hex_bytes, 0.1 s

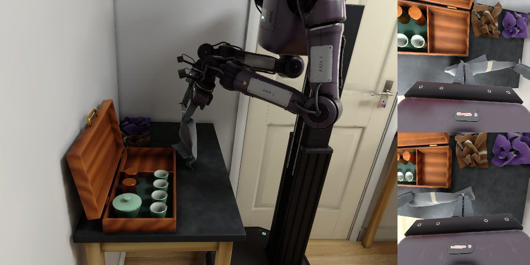R -30 397 1172, -36 91 -20, -21 13 97, 2. L -16 399 1012, -38 91 14, -2 -16 99, 2. Base. Camera 600, 3 41 91, 100 -6 0

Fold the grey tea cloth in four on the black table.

7AE7FE8258047DB802FFF7A87F98247FD7E27F9FFF800800800
